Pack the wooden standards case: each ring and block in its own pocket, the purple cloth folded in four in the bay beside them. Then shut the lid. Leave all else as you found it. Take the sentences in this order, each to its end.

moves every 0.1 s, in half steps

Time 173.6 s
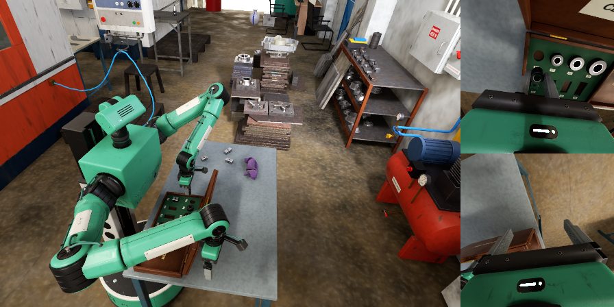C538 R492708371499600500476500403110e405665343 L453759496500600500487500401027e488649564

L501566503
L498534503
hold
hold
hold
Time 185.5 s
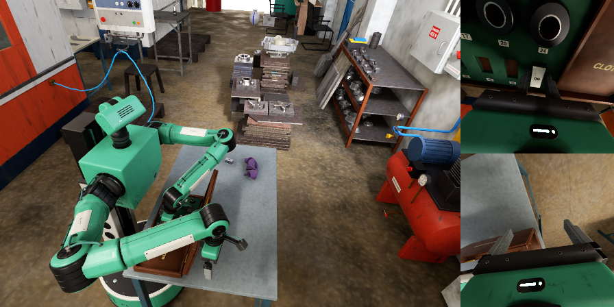C538 R492708371499600500476500403110e405665343 L430773456474597504486500401028e498689522

hold
L499500504
L499488504
L501470503
L499448502
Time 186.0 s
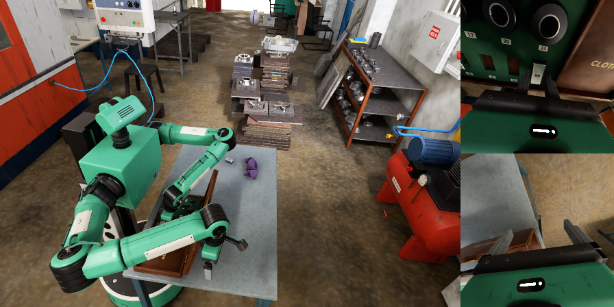C538 R492708371499600500476500403110e405665343 L430769456474597504486500401028e498687522

L498436503
L498442503e497464512
L499456502
L499476502
hold
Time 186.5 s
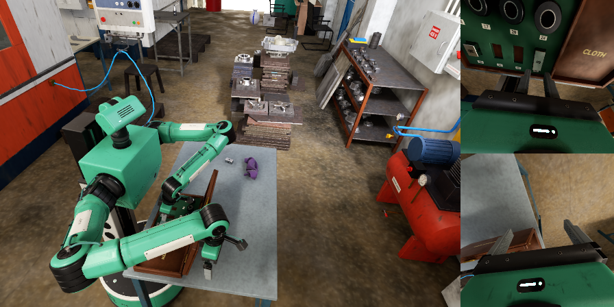C538 R492708371499600500476500403110e405665343 L430758456474597504486500401028e498680525

hold
hold
B499502499
B495508498
B490517496
B485527493
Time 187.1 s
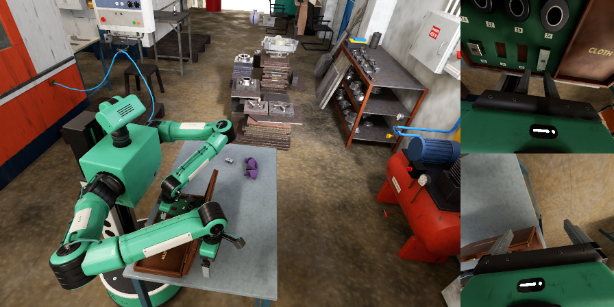C538 R490708375499600501475500403110e403665347 L428758460474596505485501401028e497680528

B481536490
B476544488
L499498502 B473549487
B470554486
B469557485
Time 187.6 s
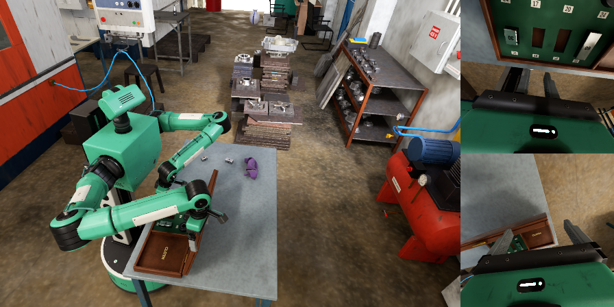C538 R477708398499600501471500404110e390665372 L419758486474597506480500402028e492680548

B467560484
B467560484
B468560484
B469557485
B471553486
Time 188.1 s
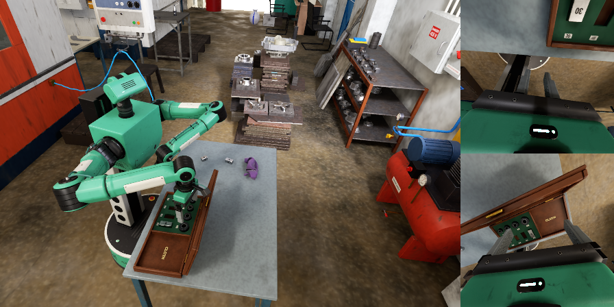C538 R463708427499600500465500406110e374665406 L410758518475597507475500403028e486680576

B474547487
B478541489
B481534491
B486525493
B491516496
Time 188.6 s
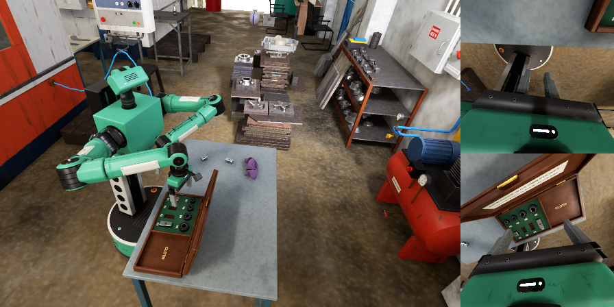C538 R455708445499600500462500408110e365665428 L406758537475597508471500404028e483680594

hold
hold
hold
hold
hold
